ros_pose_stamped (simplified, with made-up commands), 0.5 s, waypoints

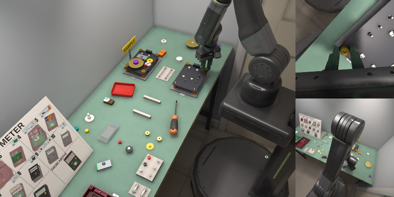R 349 -77 52, 0 0 -100, 50 87 0, 23. Base. Camera -84 889 947, 45 -51 -73, -79 -61 -5
pose: {position: {x: 0.3495, y: -0.0767, z: 0.0525}, orientation: {x: -0.257, y: -0.967, z: 0.002, w: 0.000}}
gripper: {position: 0.0229}
base: {forward: 0.0000, left: 0.0000, turn_left: 0.000}

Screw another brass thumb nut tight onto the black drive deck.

pose: {position: {x: 0.3497, y: -0.0767, z: 0.0528}, orientation: {x: -0.333, y: -0.943, z: -0.003, w: -0.001}}
gripper: {position: 0.0000}
base: {forward: -0.0001, left: 0.0002, turn_left: 0.000}
